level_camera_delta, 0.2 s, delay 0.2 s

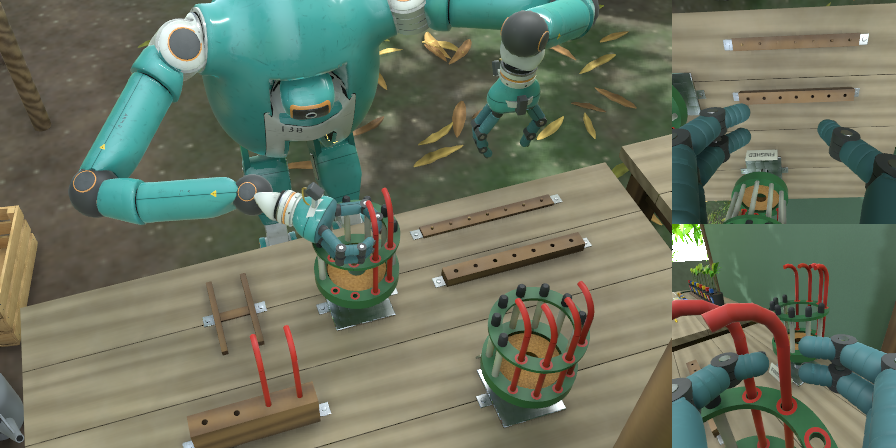R 33 1012 834, 92 9 -38, -39 0 -92, 21, tips 0 -20 129, 12 19 131, -12 19 131. L 270 981 1027, 0 100 0, 98 0 20, 56, tips 0 37 146, 12 -36 146, -12 -36 147. Base. Camera 1273, -3 76 65, 100 4 0

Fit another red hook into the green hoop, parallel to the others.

R427494494500501500505t500498501i500502500m500502500 L500500500500500500501t500500500i500500500m500500500 B500500500
